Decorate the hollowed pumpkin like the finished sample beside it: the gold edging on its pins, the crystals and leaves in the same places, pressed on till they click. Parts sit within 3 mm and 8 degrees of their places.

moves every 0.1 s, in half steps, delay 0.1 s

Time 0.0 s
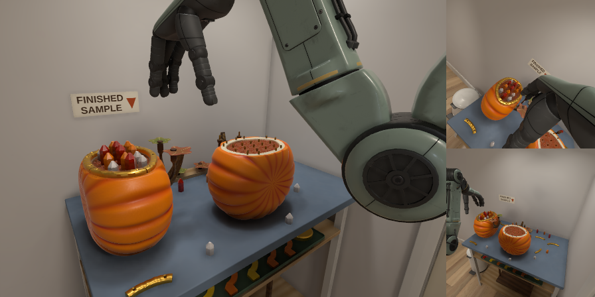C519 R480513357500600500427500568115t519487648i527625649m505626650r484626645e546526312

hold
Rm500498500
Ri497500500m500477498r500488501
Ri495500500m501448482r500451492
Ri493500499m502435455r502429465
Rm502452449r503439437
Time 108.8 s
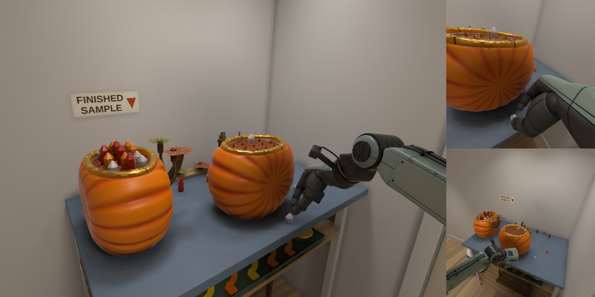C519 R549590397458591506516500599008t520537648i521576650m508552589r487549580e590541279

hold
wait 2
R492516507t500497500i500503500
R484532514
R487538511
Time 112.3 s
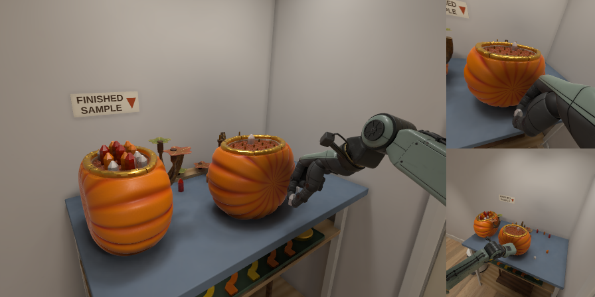C519 R545579389458591495488500599003t520540648i522572649m508554576r487551568e590541279

R454398463497438501500
R440404489498440499500
R433418517498444499500
R430430536497448501500
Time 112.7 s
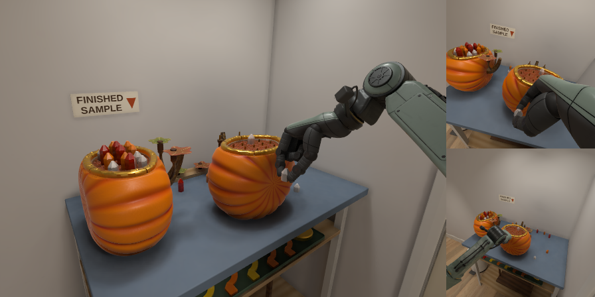C519 R534558383465591478447500585003t520540648i522572649m508554576r487552567e589541290

R436442550497452501500
R444454561497458501500
R453466568500464500500
R462480573500468500500
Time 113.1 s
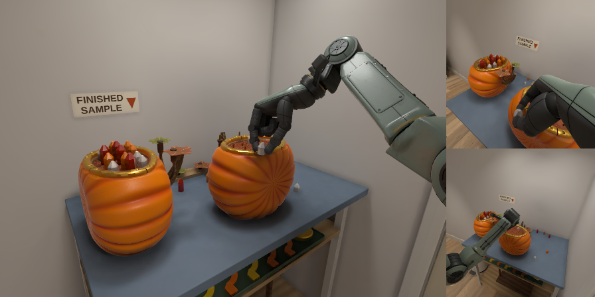C519 R523547392474591468424501565003t520540648i522572649m508554576r487552567e581533318

R472496567500476500500t503516495
R480508555502484501500
R487518534502492501500
R495524513
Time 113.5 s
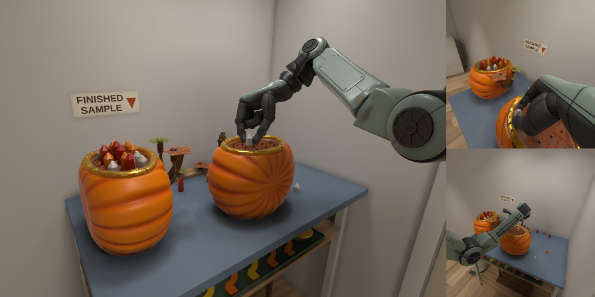C519 R516546407481591463412501547003t520540648i522572649m508554576r487552567e576521337

R499518502
hold
hold
hold
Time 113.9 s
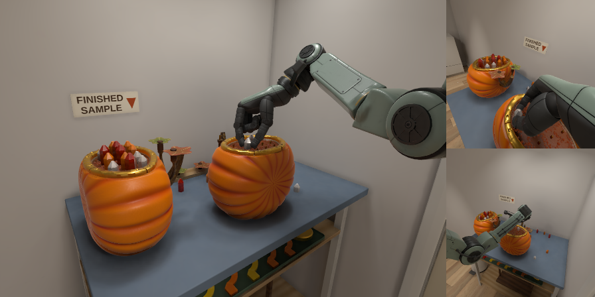C519 R516549408481591463412501547003t520540648i522572649m508554576r487552567e576520338

hold
R500502500
R501504498500496500500
R503506499
R502508501502498501500
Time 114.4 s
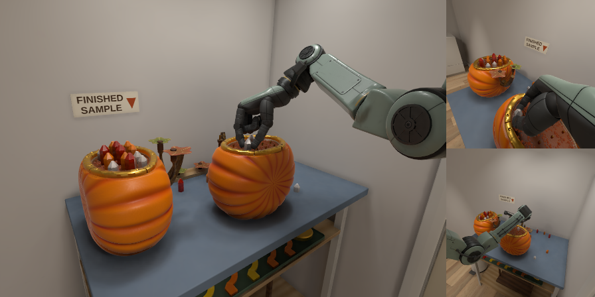C519 R516550408482591463411501546003t520540648i522572649m508554576r487552567e576520338

R500510500
R500512500
R500510500
R500510500
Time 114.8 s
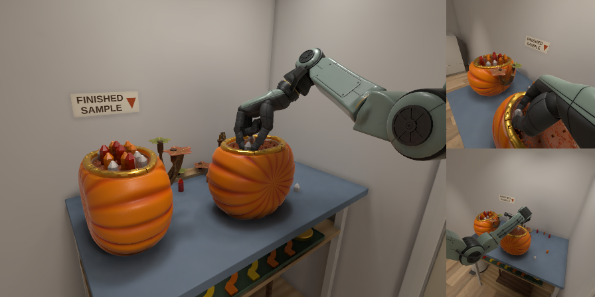C519 R516552408482591463411501545003t520540648i522572649m508554576r487552567e576521338

R500510500
R500514500
R500518500
R498520499498500499500
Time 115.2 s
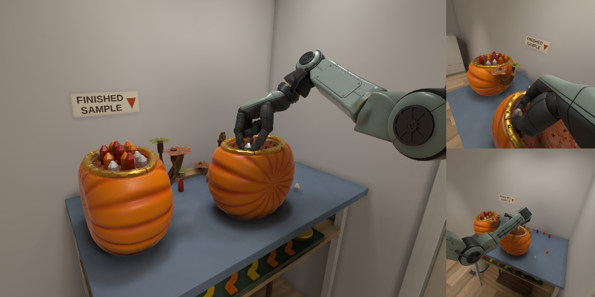C519 R516553408481591464411500546003t521540648i522572649m508554576r487552567e576521338

hold
R499520497t500515495i502485495
hold
hold
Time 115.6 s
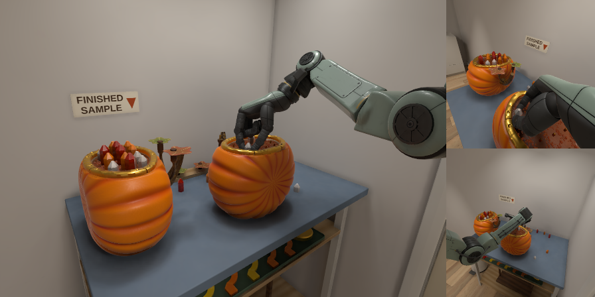C519 R516553408481591463411500546003t521541647i522572649m508554576r487552567e576520338

R497510494t500508498i501491497
R497502492t500501500i500499500
Rt501500500i500501500
R500498496i501500500
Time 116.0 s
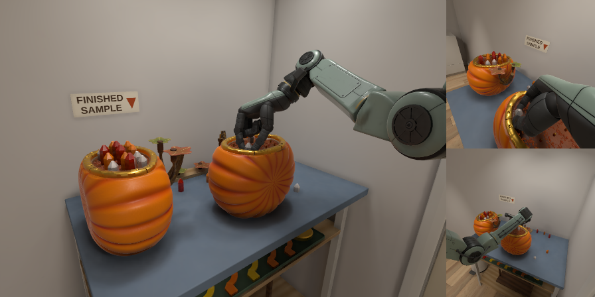C519 R516553408482591463411501546004t520541648i522573650m508554576r487552567e576521338

R506478501501500498500i500499500
R516456513503502499500
R545454535509506496500i500497499
R573470556513510493500t500499501i500500499m500499503r500498503
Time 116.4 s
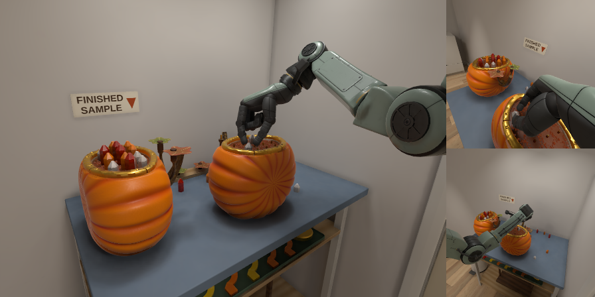C519 R519547410482592465412500547004t521541647i522573650m508554576r487552567e576520339

R587482567516512490500t499497501i499502500m500500505r500497507
R591492572520516488500m500497507r500497508
R591500572522518484500t499497500i499502501m500499508r500498508
R589506571523518482500t499498500m500500505r500499506
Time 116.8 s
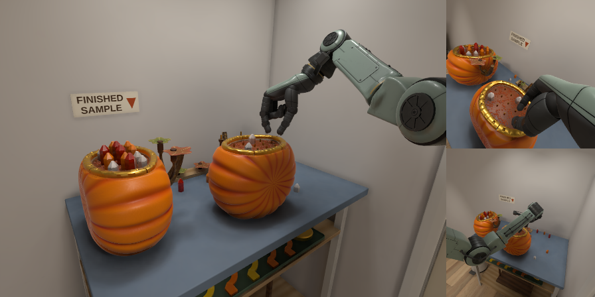C519 R539544426487597480417500556006t521538648i521575650m508552582r487549575e582517343

R584524568523518482500m500501505
R580546564524518481500
R566572550524518481500
R548594534522518480500m499500502
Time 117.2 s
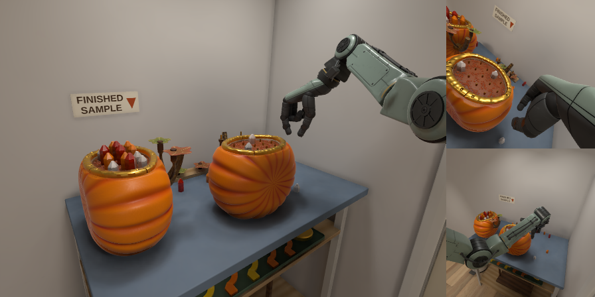C519 R555549440496600495425501566008t520537648i521576650m508552587r487548579e587517345

R528604516519516481500
R511604506517514484500
R503596499514510487500
R497584496510508489500
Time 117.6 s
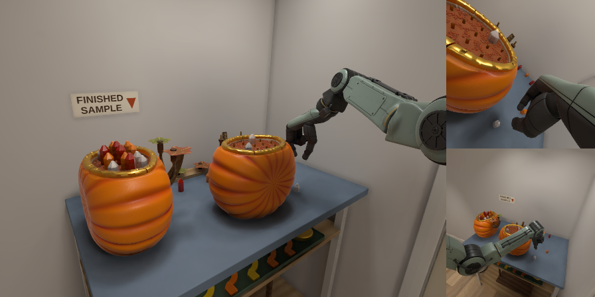C519 R564573446511599508434501575008t520537648i521576650m508552589r487548579e587523337

R497570496508506493500
R498558495505504494500
R497542496
R497530496
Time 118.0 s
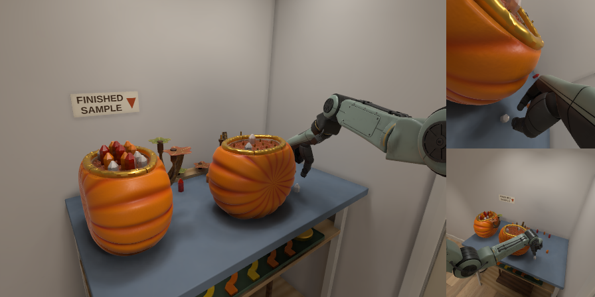C519 R564587445516598512437501578008t520537648i521576650m508552589r487548579e586525333

R498516499
hold
hold
hold
hold
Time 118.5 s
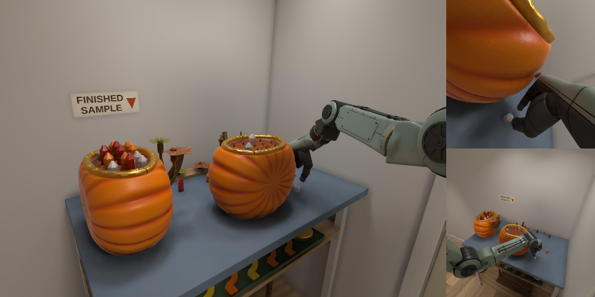C519 R564590445516598512437501578008t520537648i521576650m508552589r487548579e585526332

R500518500502498501500t499497500i499503500
R501534503
R501540503500498500500t500497500
R499532502
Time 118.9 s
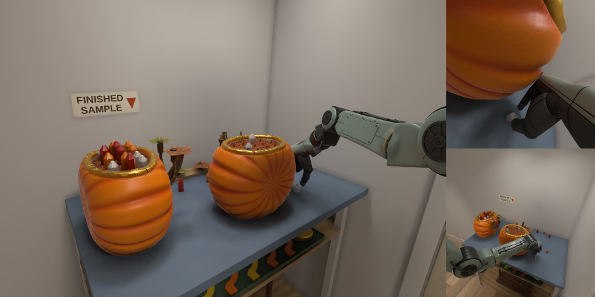C519 R564594445516598513436500577011t519535648i521577650m508552589r487548579e585525333

R498524499i500501500
R498516499
hold
hold
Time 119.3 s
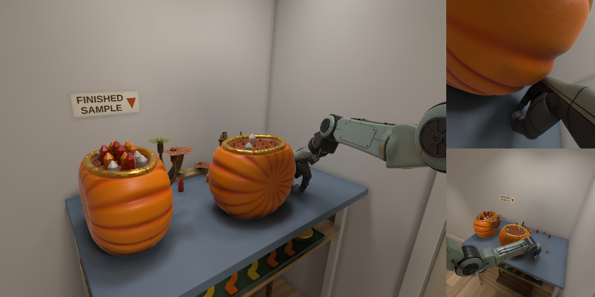C519 R563600445516598513436500577012t520534648i521578650m508552589r487548579e585524334

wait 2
Rt500502500i500497500
Rt500504500i500495500
hold
Rt500503500i501495500
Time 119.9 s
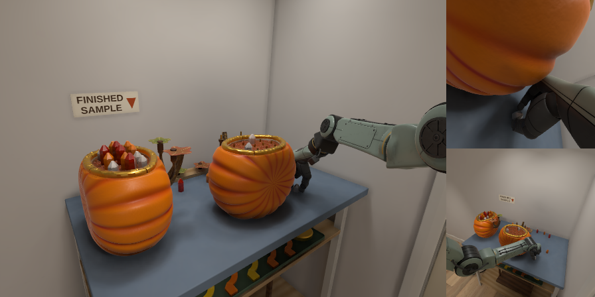C519 R563599445516598513436500577010t520535648i521576650m508552589r487548579e585524334

Rt500503500i501495500
Ri501495500
Ri500497499
Rt501509497i501491496m500500497r500501498
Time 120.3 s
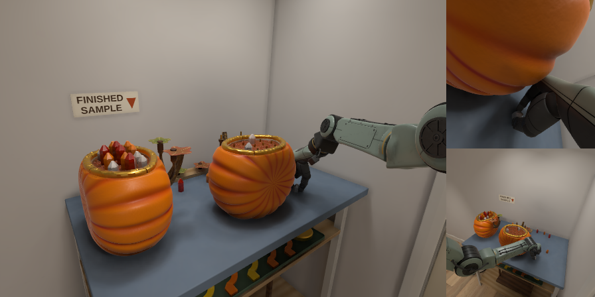C519 R563599446516598513436500577005t520537649i522572651m507552589r487548579e585524334

Rt501516495i502485494m501500496r500500496
Rt502517494i503484494
Rm500500496r500500497
Rt502516495m500500496r500500497
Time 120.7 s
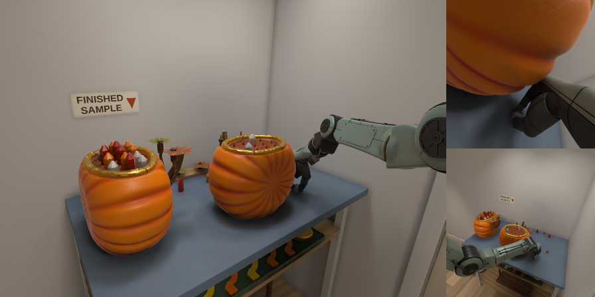C519 R563600445516598513436500577003t519539648i521570650m508552586r487548576e585524334

Rm500500496r500500497
Rm500500496r500500497
Rm500500496r500501497
R500486500500502500500
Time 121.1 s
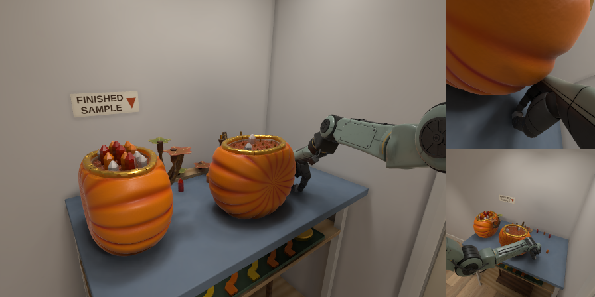C519 R563600445516598513436500577003t519539648i522571650m508552581r487548572e585524334

R500458500500504500500m500500497r500501497
R496430498500510500500
R494408495500516500500m500501498r500501498
R491396491500522500500
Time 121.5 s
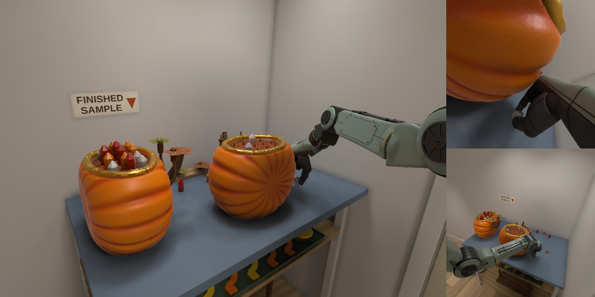C519 R563593446516598513438500578003t519539648i522571650m508552578r487550570e585526332

R487386491500528500500t503516496m500502499r500502499
R484384487501530498500
R481384485501532498500
R472390476500532500500
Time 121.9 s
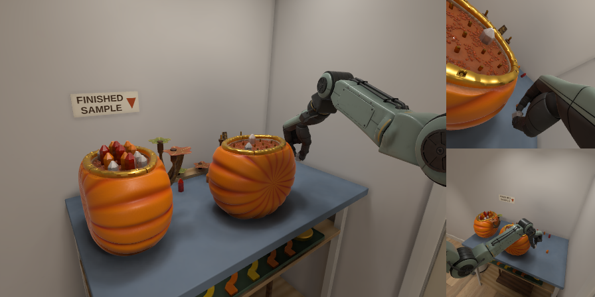C519 R561566443518598511455498589004t520539648i522571650m508554576r487552568e582527329

R460400464498532499500
R449422451499530497500
R436452440499526497500
R433478438498522499500
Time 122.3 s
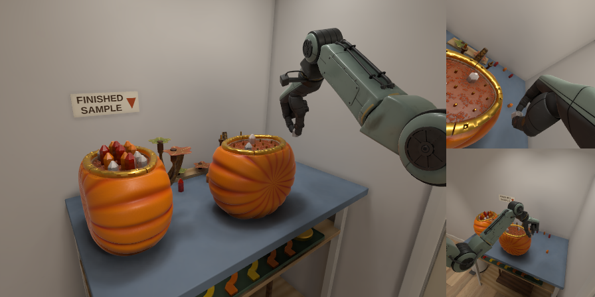C519 R554547437520598507475498597004t520539648i522571650m508554576r487552568e575526329

R434492448498518499500
R443504462498514499500
R456518477498508499500
R472528488498504499500
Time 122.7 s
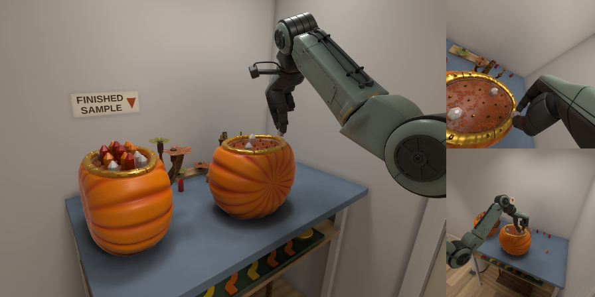C519 R539542424522598504492498600003t520540648i522570649m508554576r487552568e567527324

R488528496
R498520499
R500508500
Rt503516495i502484495
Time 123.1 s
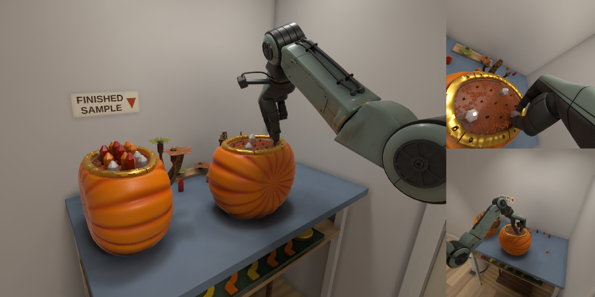C519 R535548422522597503494499600003t520540648i522570649m508554576r487552568e566528322

hold
hold
hold
R500496500
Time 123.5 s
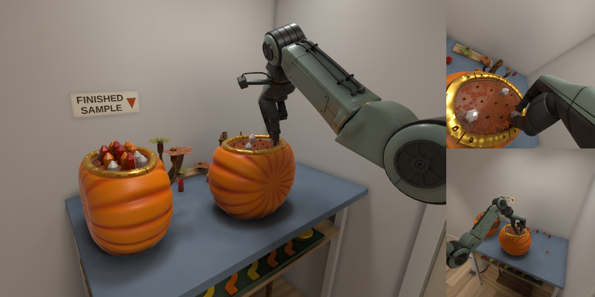C519 R535548422522597503493498600003t520540648i522570650m508554576r487552568e566528322

R500492500497500501500
R501492507477504497500
R502498514457508491500
R500498513463508494500
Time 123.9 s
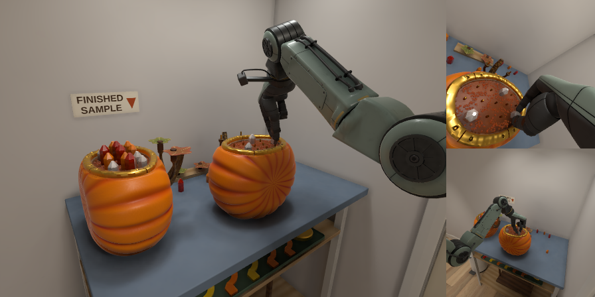C519 R536547422523597496495506600003t521540648i522570650m508554576r487552568e565525326

hold
R501498498
hold
hold
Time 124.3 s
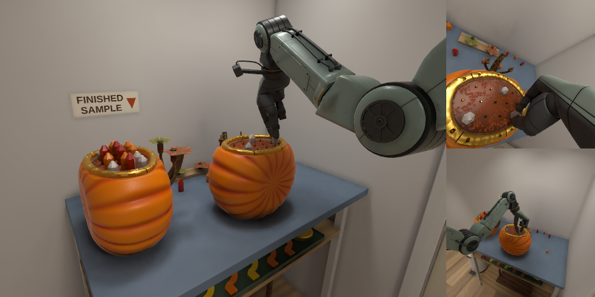C519 R536547423525594479498523597003t521540648i522570650m508554576r487552568e562518336

hold
hold
hold
R500500500
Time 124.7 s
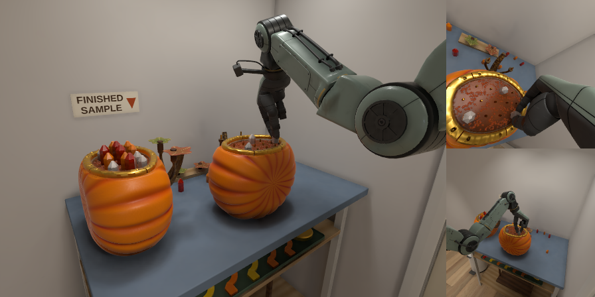C519 R536547423525595479498522598003t521540648i522570650m508554576r487552568e562519335

R498502499501498498500
R497506501501496498500
R499510502
R500512500
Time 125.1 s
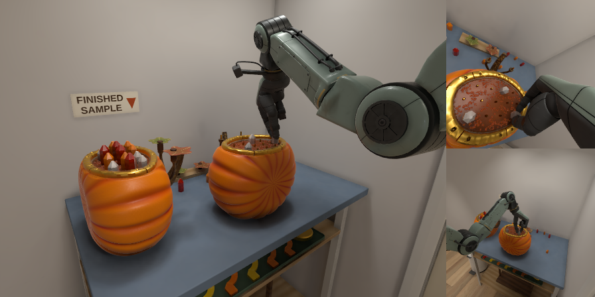C519 R536547423526594480498522598003t521540648i522570650m508554576r487552568e562519335

R501510498
R500510500
R499512502
R500512500
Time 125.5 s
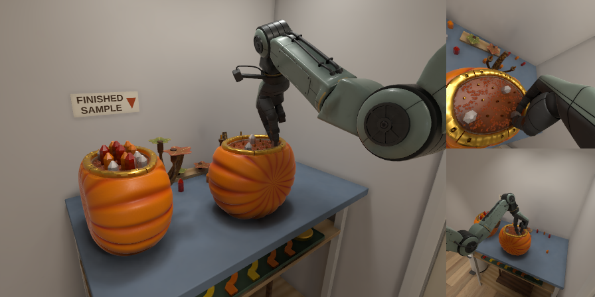C519 R536550423526594480497522598003t521540648i522570650m508554576r487552568e562519335

R500512500
R500516500
R500518500500500500500
R500518500
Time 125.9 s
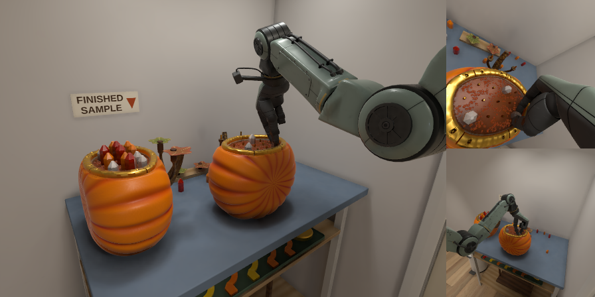C519 R536550423526595480497521598003t520540648i522569650m508554576r487552568e562519334

Ri502487495
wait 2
R500508500t502510498i501493498
R500502500t500501500i500499500
R500502500t500499500i500501500
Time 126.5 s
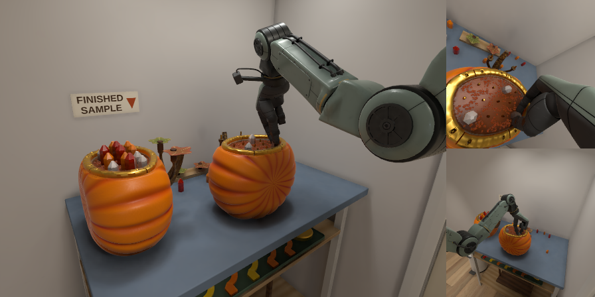C519 R536551423526595480497521598004t520539648i522569650m508555576r487552568e562520334

R500496500
R501470498t500499500i500501500
R504442500i500501500
R521448502t500498500i499504500m500500502r500499502
